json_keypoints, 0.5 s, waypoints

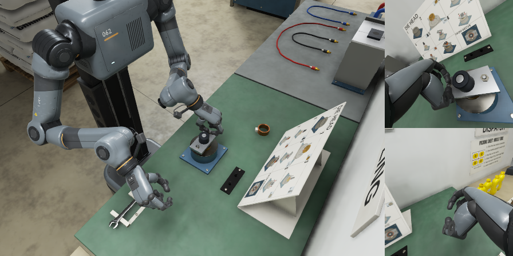R 570 -283 183, 51 50 -70, 71 -70 1, 9, tips 17 28 108, 26 64 109, 6 44 75, -13 40 66. L 474 48 93, 1 2 -100, -91 -42 -2, 0, tips 18 -34 106, 25 -59 107, 6 -44 72, -13 -40 64. Base. Camera 871 -518 918, -43 49 -76, 77 63 -3
{"right": {"points": [508.8, -343.3, 267.4, 559.2, -272.9, 183.0, 579.9, -293.4, 183.3], "thumb": [17.2, 28.2, 107.6], "index": [25.5, 64.1, 108.6], "middle": [5.6, 43.6, 74.7], "ring": [-13.1, 40.0, 66.3]}, "left": {"points": [473.1, 44.8, 213.2, 464.7, 43.4, 93.1, 483.1, 52.0, 93.4], "thumb": [17.6, -34.4, 106.5], "index": [25.1, -58.8, 107.4], "middle": [5.6, -43.6, 72.1], "ring": [-13.2, -40.3, 64.5]}, "base": [0.0, 0.0, 0.000]}

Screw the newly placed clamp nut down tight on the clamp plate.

{"right": {"points": [510.1, -342.9, 267.5, 560.5, -272.7, 183.1, 580.9, -293.0, 183.3], "thumb": [17.3, 28.4, 107.5], "index": [25.2, 64.2, 108.5], "middle": [5.6, 44.2, 74.3], "ring": [-13.1, 40.0, 66.4]}, "left": {"points": [478.1, 47.5, 211.2, 468.5, 53.2, 91.3, 488.1, 44.2, 91.2], "thumb": [17.6, -33.4, 106.5], "index": [25.1, -59.8, 107.5], "middle": [5.6, -43.6, 72.0], "ring": [-13.1, -40.3, 63.7]}, "base": [0.0, 0.0, 0.001]}
